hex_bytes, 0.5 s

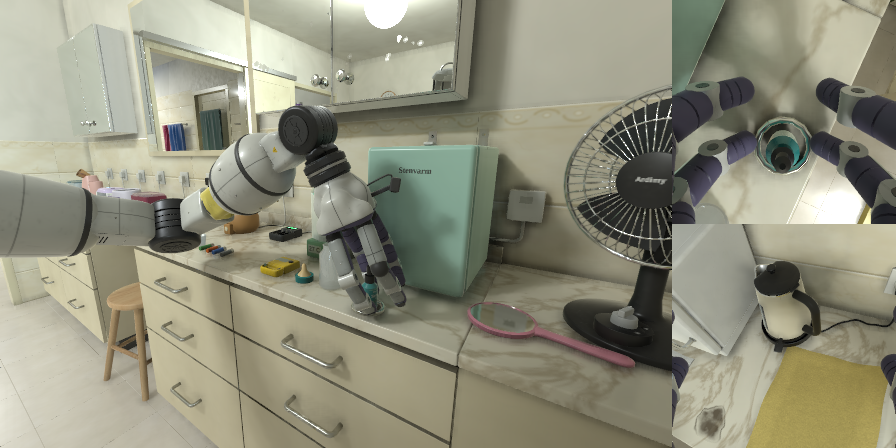R -215 -104 -545, 83 55 -8, -19 15 -97, 202, tips 29 -117 235, 29 116 235, -29 116 235, -29 -116 235. L 92 259 548, 42 90 -8, -20 0 -98, 57, tips 29 42 234, 29 -41 234, -29 -41 234, -29 41 234. Camera 293, 0 22 97, 100 1 0

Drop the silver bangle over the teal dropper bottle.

80080080080080080000080080080080080080080080080080080080086D7FE713800800800A9B800800800800800800800800800800800800
